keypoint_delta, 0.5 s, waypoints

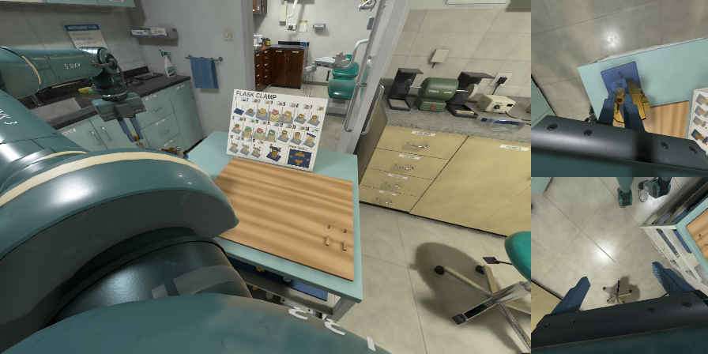R 428 189 -47, 0 100 0, -64 0 77, 110. L -422 292 546, 0 100 0, 70 0 72, 16. Base. Head 50 40. Camera 515, 0 65 76, 100 0 0

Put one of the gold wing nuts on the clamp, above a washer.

R500500500 L500510500495500494505500505 B500500500
